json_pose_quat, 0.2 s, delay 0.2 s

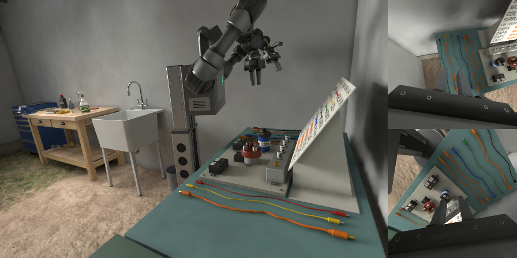R 334 -9 1154, 6 -7 -100, 73 68 0, 29. L 475 261 1212, 42 -33 -85, -62 -78 0, 22. Base. Camera 338 -1223 1237, -30 92 -26, 95 28 -9
{"right": {"position": [0.334, -0.009, 1.154], "rotation": [0.045, 0.399, 0.916, -0.021], "gripper": 0.029}, "left": {"position": [0.475, 0.261, 1.212], "rotation": [0.093, 0.907, -0.317, 0.263], "gripper": 0.022}, "base": [0.000, 0.000, 0.000]}

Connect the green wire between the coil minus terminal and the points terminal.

{"right": {"position": [0.340, -0.019, 1.153], "rotation": [0.058, 0.604, 0.794, -0.048]}, "left": {"position": [0.504, 0.238, 1.210], "rotation": [0.089, 0.911, -0.297, 0.272]}}
